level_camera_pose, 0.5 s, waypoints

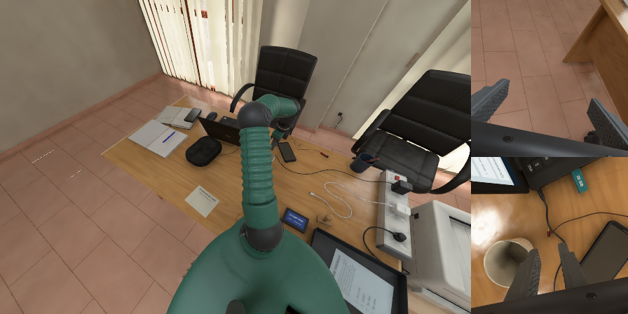R 214 665 585, -9 99 7, 59 0 81, 27. L -520 579 -339, -31 66 68, 83 -17 54, 110. Base. Head -58 53. Camera 772, 0 80 61, 100 0 0
R554666396491599507559500581027 L370645165469566568583483554110 B500500500 E500500

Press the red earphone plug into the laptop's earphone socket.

R555671396494600498565505576014
